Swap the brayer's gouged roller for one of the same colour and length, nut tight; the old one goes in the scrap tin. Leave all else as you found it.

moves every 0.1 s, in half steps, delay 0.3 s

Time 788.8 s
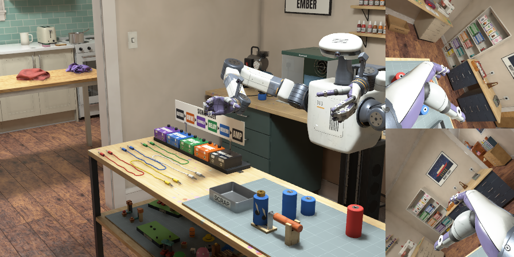C516 R531620726507493401401486494096t515488623i521606624m504606625r487607622l472604602e550610853 L613604661403520486481473594096t515512623i521394624m504394625r487393622l472396602e728603661

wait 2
Li501500500r500511501l500502501
Li502500500m501500500r500542494l502524507
Lm502500500r502564467l506554496
Li502500500r503552448l507562468
Lr502525456l504538454
Ll502512462
Lr500500495l500500484
Lr500499495l501500495
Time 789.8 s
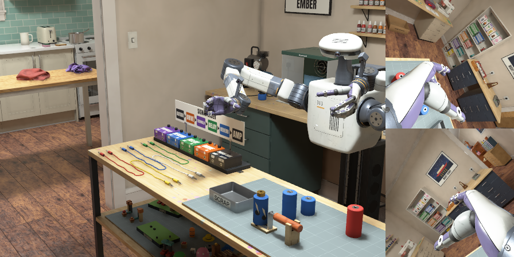C516 R531620726507493401401486494096t515488623i521606624m504606625r487607622l472604602e550610853 L613604661403520486481473594096t515512623i524395624m506394625r490461575l478462577e728603661

R500498500 L500498500
R500490500e500490500 L500490500e500490500
R500478500e500476500 L500476500l500500499e500476500
R500464500e500464500 L500464500e500464500
R500456500e500458500 L500456500e500458500
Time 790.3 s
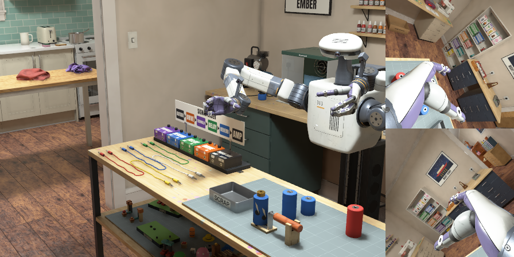C516 R531620726507493401401486494096t515488623i521606624m504606625r487607622l472604602e550609853 L613603661403520486481473594096t515512623i524395624m506394625r490460567l479461560e728602661

R500446500e501452502 L500448500e501452502
R500444500e503450501 L500444500e501448502
R500448500e501450502 L500450500e501450502
R500450500e500452500 L501452502e500452500
R500452500e500452500 L500454500e500452500
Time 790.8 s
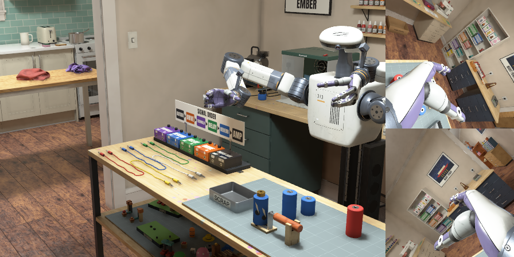C516 R531608726507493401401486494096t515488623i521606624m504606625r487607622l472604602e550598853 L613591661403520486481473594096t515512623i524395624m506394625r490460566l479461560e728591662

R500452500e500452500 L500452500e500452500
R500454500e500452500 L500452500e500452500
R500456500e500454500 L500456500e500456500
R500458500e500456500 L500458500e500458500
R500456500e500456500 L500458500e500458500
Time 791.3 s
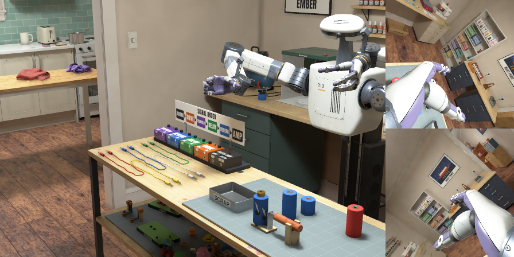C516 R531597726507493401401486494096t515488623i521606624m504606625r487607622l472604602e550586853 L613581661403520486481473594096t515512623i524395624m506394625r490460566l479461560e728579662

R500458500e500458500 L500458500e500456500
R500456500e500456500 L500456500e500456500
R500456500e500456500 L500456500e500456500
R500456500e500456500 L500456500e500456500
R500458500e500458500 L500458500e499456498
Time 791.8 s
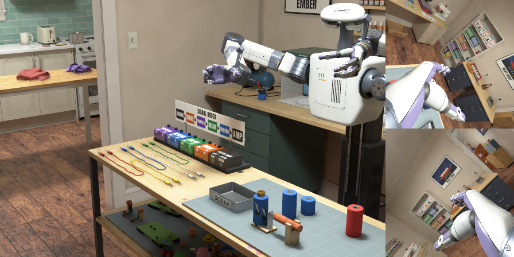C516 R531587726507493401401486494096t515488623i521606624m504606625r487607622l472604602e550576853 L613570661403520486481473594096t515512623i524395624m506394625r490460566l479461560e728569662

R500456500e500456500 L500456500e500454500
R500454500e500454500 L500456500e500454500
R500454500e500454500 L500454500e500454500
R500460500e499456498 L500458500e499458498
R500468500e497462499 L500468500e500462496
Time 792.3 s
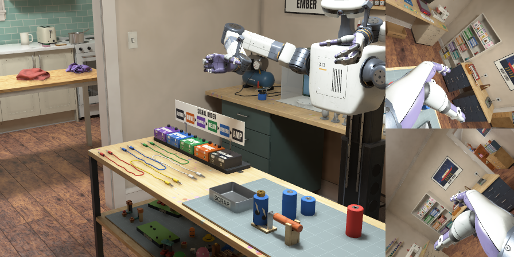C516 R531576726507493401401486494096t515488623i521606624m504606625r487607622l472604602e550565853 L613559661403520486481473594096t515512623i524395624m506394625r490460566l479461560e728558662

R500480500e497474499 L500480500e501474497
hold
hold
hold
hold
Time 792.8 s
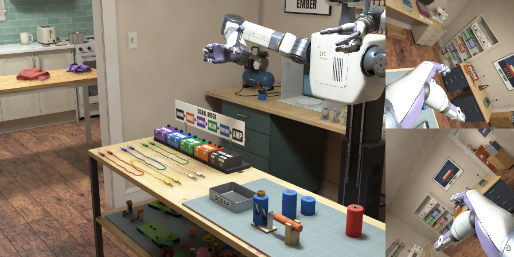C516 R531568726507493401401486494096t515488623i521606624m504606625r487607622l472604602e550557853 L613551661403520486481473594096t515512623i524395624m506394625r490460566l479461560e728550661

hold
B500500499
B500502491
B500506478
B500511463
B499515449
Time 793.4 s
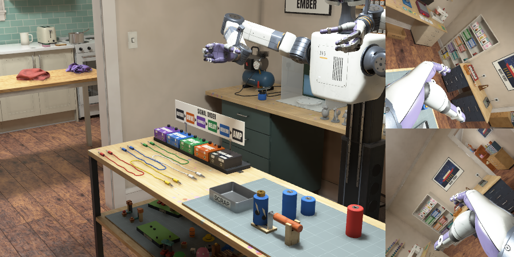C516 R530568727507493400401486495096t515488623i521606624m504606625r487607622l472604602e551557854 L612551661403520487482473595096t515512623i524395624m506394625r490460566l479461560e727550661

B499518438
B498521430
B496522427
B495521426
B495520428
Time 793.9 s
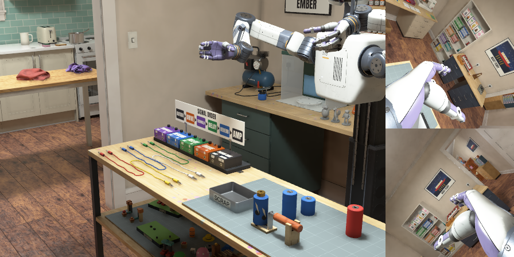C516 R526568748487493401402486514096t515488623i521606624m504606625r487607622l472604602e571557869 L594551668402520506500473596096t515512623i524395624m506394625r490460566l479461560e707550646

B494518433
B494515442
B495512454
B496508468
B497504482
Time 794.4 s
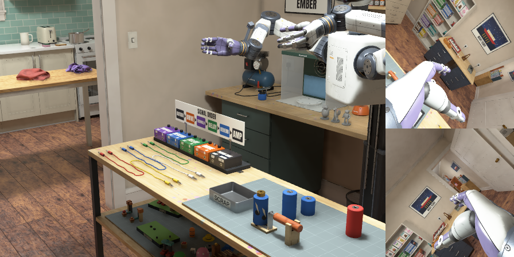C516 R530568779463493408409486538096t515488623i521606624m504606625r487607622l472604602e603557884 L575551684407520530524473593096t515512623i524395624m506394625r490460566l479461560e678550634

hold
hold
hold
hold
hold
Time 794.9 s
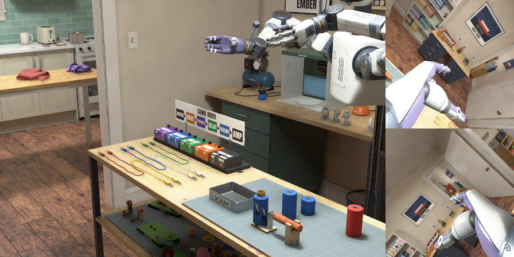C516 R532568786457493410411486544096t515488623i521606624m504606625r487607622l472604602e612557887 L571551689409520536530473591096t515512623i524395624m506394625r490460566l479461560e671550632

hold
hold
L500502500502500499500
L498506501504502498500
L497514504508506494500
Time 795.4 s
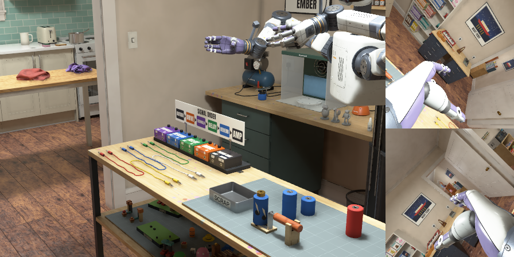C516 R532568786457493410411486544096t515488623i521606624m504606625r487607622l472604602e612557887 L571551689409520536530473591096t515512623i524395624m506394625r490460566l479461560e671550632

L498522508513508491500
L498526513518512488500
L498530517524514485500
L500534521530518484500
L500536525536522483500
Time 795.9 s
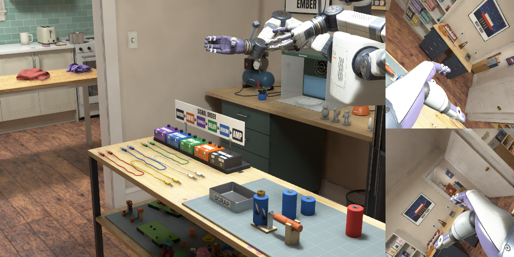C516 R532568786457493410411486544096t515488623i521606624m504606625r487607622l472604602e612557887 L571555690412522542533464587096t515512623i524395624m506394625r490460566l479461560e671553631

L503532530542524482500e505542488
L505526534549526481500e505544488
L508518541554528482500e504552486
L510506540560530486500e503560489
L509492538567528489500
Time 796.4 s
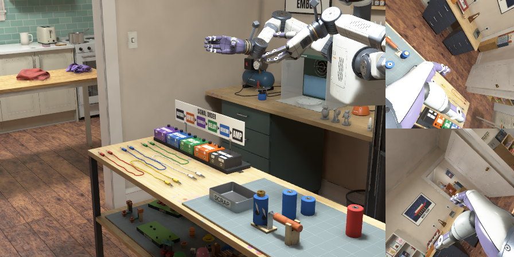C516 R532568786457493410411486544096t515488623i521606624m504606625r487607622l472604602e612557887 L571563698425517564539434564096t515512623i524395624m506394625r490460566l479461560e672563628

L510474531575528492500
L509460520581526495500
L505448504587522497500
L498438483592516498500
L492432459597510498500
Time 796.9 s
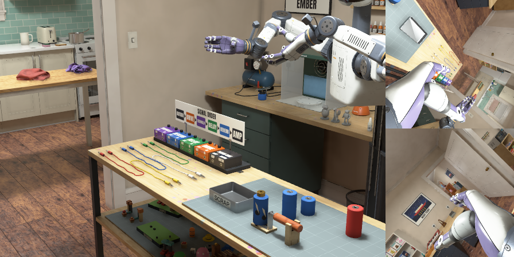C516 R532568786457493410411486544096t515488623i521606624m504606625r487607622l472604602e612557887 L574558707442479579541409505096t515512623i524395624m506394625r490460566l479461560e672578626

L484434432601504498500e498590510
L473446403605498496500e499588514
L464466378605492494500e503588519
L454492359604488487500e499588523
L447524347603484481500e497588529
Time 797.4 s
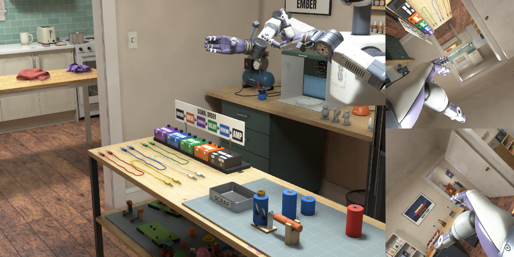C516 R532568786457493410411486544096t515488623i521606624m504606625r487607622l472604602e612557887 L571539690446423534538442428096t515512623i524395624m506394625r490460566l479461560e672599627

L443560347602482475500e496584531
L440598350600480467500
L440634367596482460500
L444660391592486455500e497580545
L449684421589492450500e494576548
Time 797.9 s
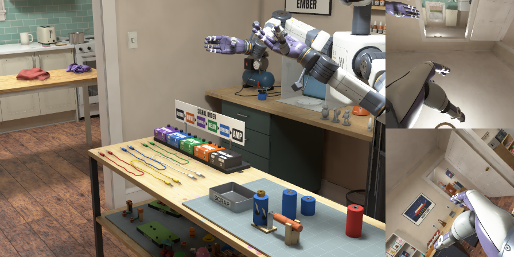C516 R532568786457493410411486544096t515488623i521606624m504606625r487607622l472604602e612557887 L558549654433435466545501411096t515512623i524395624m506394625r490460566l479461560e672619634

L456698456583498447500e495570550
L465706489579504444500e495564550
L470710516581508439500e490554544
L476692527581508436500
L485664524579500435500
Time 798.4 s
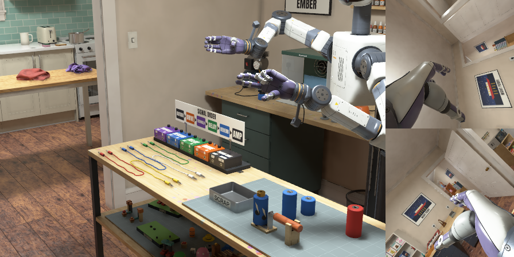C516 R532568786457493410411486544096t515488623i521606624m504606625r487607622l472604602e612557887 L546597635423506437560539430096t515512623i524395624m506394625r490460566l479461560e671637645

R500500500 L499632514571492437500e474486489
L509614513564488441500e475480484
L520598512556484443500e479478482
L527584513550482449500e480484488
L531570511543482452500e483484489
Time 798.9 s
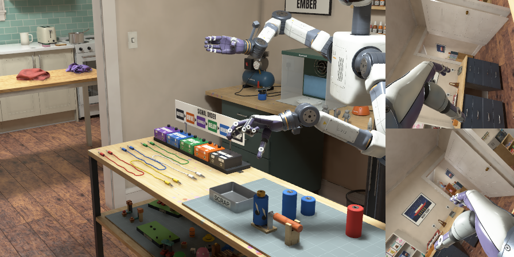C516 R532568786457493410411486544096t515488623i521606624m504606625r487607622l472604602e612557887 L544639642445575463582539458096t515512623i524395624m506394625r490460566l479461560e666639647

L531558511536484458500e485486490
L531546511529484462500e486488491
L527536508523486467500e489490492
L523526506518488474500e490490494
L518520504512490480500e494492497
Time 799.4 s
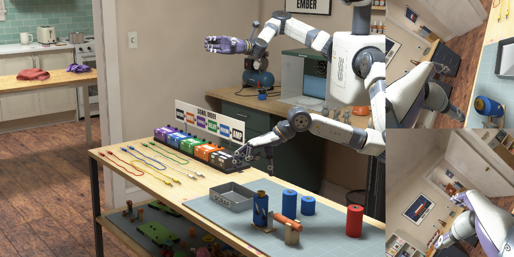C516 R532568786457493410411486544096t515488623i521606624m504606625r487607622l472604602e612557887 L553657646484598490597514481096t515512623i524395624m506394625r490460566l479461560e662636645

L514512504509492486500e496496497
L507506501505496493500
L503502501
L500500500
hold
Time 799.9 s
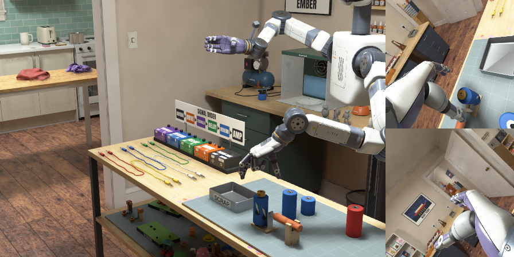C516 R532568786457493410411486544096t515488623i521606624m504606625r487607622l472604602e612557887 L558661647500600500599500489096t515512623i524395624m506394625r490460566l479461560e661634644

hold
L500502500t500492501i500511501m500508500
Lt500488501i500515501m500512500
L500506500t500487501i500513500m500512500
L500508500t500488500i500511500m500512500
L500510500t500487500i500512500m500512500
L500508500t500487500i500513500m500512500
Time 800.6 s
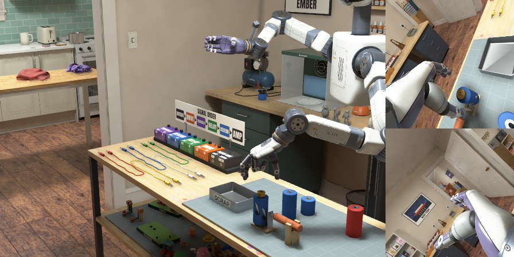C516 R532568786457493410411486544096t515488623i521606624m504606625r487607622l472604602e612557887 L558662647500600500599500489079t515501624i524409625m506405625r490460566l479461560e661634644

L500508500t500488500i500512500m500512500
L500508500t500489500i500505500m500512500
L499508498i500504500m500505500
L501508497t500498500i500502500m500505500
L502508499t500501500i500501500m500501500
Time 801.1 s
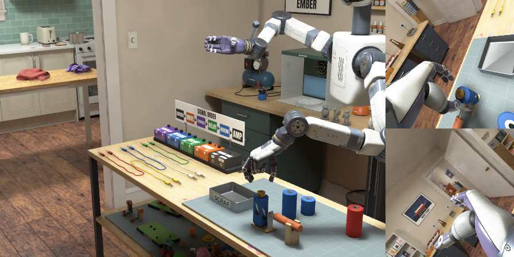C516 R532568786457493410411486544096t515488623i521606624m504606625r487607622l472604602e612557887 L558664647500600500599500489044t515483624i524426625m506423625r490460566l479461560e661635644

L502508499t500494499i499505499m500505499r500500499l500500499
L500508500t500499500i500501500m501501500l501500500
L500508500t501490498i499505499m500505498r500500498l500500499
L500510500t500502500i500498500m500499500r500500501l500500501
L499508498r500500501
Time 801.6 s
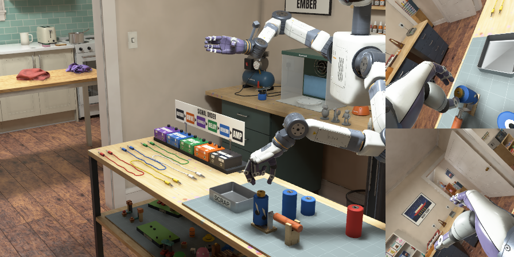C516 R532568786457493410411486544096t515488623i521606624m504606625r487607622l472604602e612557887 L558666647500600500599500489033t515477624i523430625m506429625r490460566l479461559e661636645

L499508498
L500508500
L500508500
L500508500
L500510500
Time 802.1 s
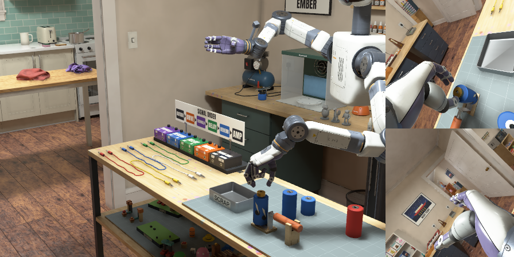C516 R532568786457493410411486544096t515488623i521606624m504606625r487607622l472604602e612557887 L558668647500600500599500489036t515479624i523428625m506428625r490460566l478461560e662636645

L500516500i500499500
L500524500t500493499i500502500m500503499r500500499l501500499
L500530500t500498500m500501500l501500500
L502526499t501491499i500504500m500504500l500500499
L502518499t500502501i500499501m500499501l500499500
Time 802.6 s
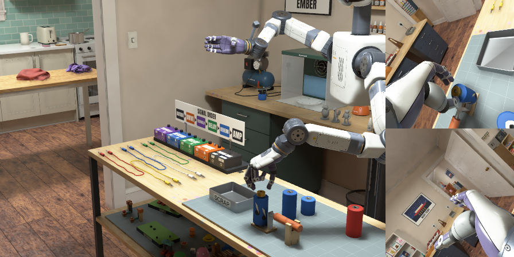C516 R532568786457493410411486544096t515488623i521606624m504606625r487607622l472604602e612557887 L558672647500600500599500489035t515478624i523428625m506429625r490460566l478461560e662637646

L500508500t501492498i500504499m500504499r500499499l500500499
Lt500505501i500499500m500498500r500500501l500500501
Lt500504500r500500501
Lt500504501i500504501m500503501
Lt500499500i500501500m500500501l501500500
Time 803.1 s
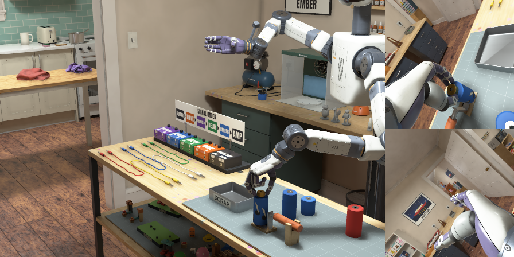C516 R532568786457493410411486544096t515488623i521606624m504606625r487607622l472604602e612557887 L558676647500600500599500489028t515474624i523431625m506431624r490460566l478461559e663639647

Lt501488498i500504499m500504499r500500498l501500498
Lt500490500i500505500m500505500r500500499l501500500
Lt499502500i500503500m500505500
Lt500502500i500499500m501500500r500500501l500500501
Lt501489497i499502499m500503498r500500499l500500499
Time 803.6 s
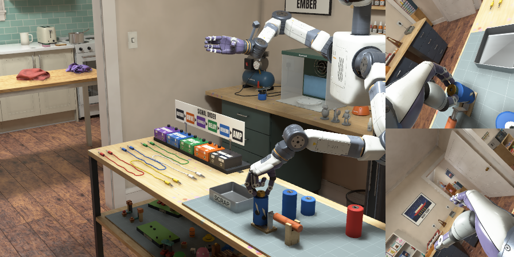C516 R532568786457493410411486544096t515488623i521606624m504606625r487607622l472604602e612557887 L558675647500600500599500489023t515471624i523434625m506433625r490460565l479461559e663639647

Lt502478493i499508497m500508496r500500497l500500497
L500500500500498500500t503473490i499512496m499512495
L500500500500484500500t503475491r500500497l501500497
L500500500500472500500i498512497m499513495r500500497l501499497
L501500502500464500500
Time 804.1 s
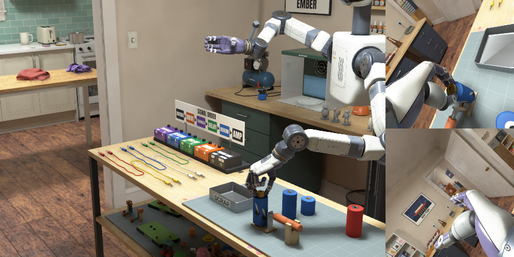C516 R532568786457493410411486544096t515488623i521606624m504606625r487607622l472604602e612557887 L558676646500600500599500490020t515470623i524436625m506434625r490460563l479461557e663639647

L500500500500460500500i498512496r500500497l500500498
L500500500500460500500t507476491m500514494r500499497l500500498
L500500500500460500500
L501500497499460498500
L501500497499460498500t508476491i498509497r500499498l500499498
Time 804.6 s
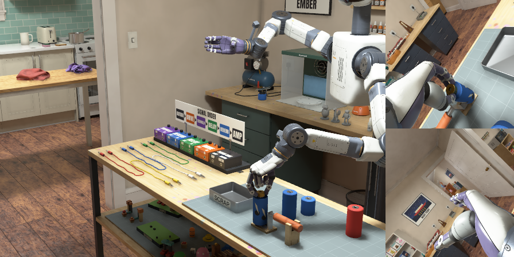C516 R532568786457493410411486544096t515488623i521606624m504606625r487607622l472604602e612557887 L558676647500600500598500518019t510469623i524437624m506434625r490460559l479460554e663643651

L501500497500460500500
L503500496500460500500m498517493
L504500495500460500500t510476492r499499499l500499499
L504500495499460498500
L504500498499460498500
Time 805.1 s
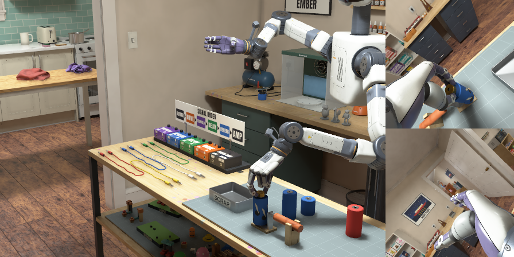C516 R532568786457493410411486544096t515488623i521606624m504606625r487607622l472604602e612557887 L557675647499600501587500548018t511469623i524439624m507432625r490459556l478459551e660648657

L504500498499462498500
L504500495499474498500
hold
Lt499481492i498504498m500517492r500499500
hold
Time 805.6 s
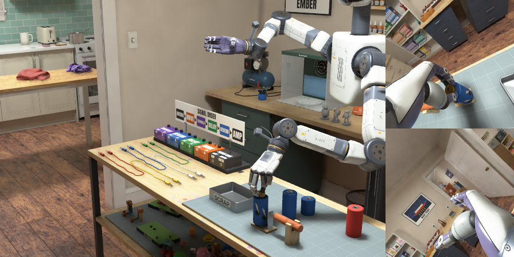C516 R531568787457493410411486544096t515488623i521606624m504606625r487607622l472604602e612557887 L557675648499600500570500572012t521465623i523442623m505434625r490458556l478458551e655652663

Lt497481492i499504499m500517493
hold
L505502493500502500500t499490497i500502500m500509497
L505502493500508500500t501500500i500500499m499500500
L503502494499522498500t500502500i500498500m500498500
L503502494499538498500t500503500i500496500m500496500
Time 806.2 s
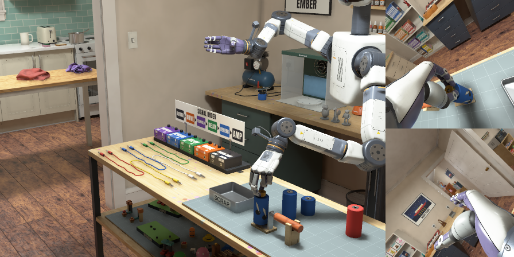C516 R532568787457493410411486544096t515488623i521606624m504606625r487607622l472604602e612557887 L557675648499600500569500572013t520466623i523442623m506434625r490457556l478458551e655652663

L503502494499552498500t498509500i500491501m500493500r500501502l500501501
L503502496500558500500t494511500i500488501m500495500r500500504l501502505
L501500497500560500500t492511500i500487501m500498500r500501503l500501504
L500500500501560502500t495505500i500494501r500502506l501502504
L500500500500558500500t498501501i500499501r500501505l501501504
